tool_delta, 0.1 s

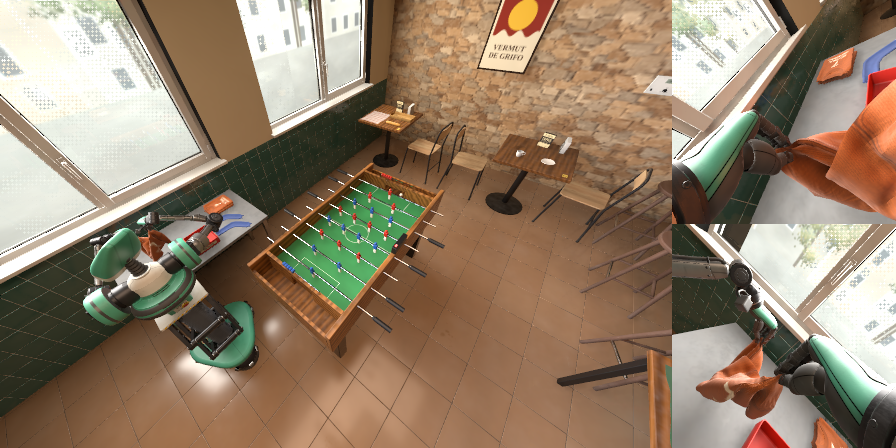R -1306 1059 965, -32 94 12, -89 -34 32, 0, tips 10 46 124, 22 54 127, 4 52 127, -12 47 122, -27 49 109. L -1523 1181 1002, -1 97 26, 2 26 -97, 1, tips 15 -41 124, 21 -56 127, 6 -57 126, -13 -48 122, -28 -49 110. Base. Camera 1436, -4 74 67, 100 6 0

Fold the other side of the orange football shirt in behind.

R499506492497499502500t507519493i498483494m501490495r500500500l500500500 L492497485503499496499t506459476i498527487m499513494r500500500l500500500 B500500500
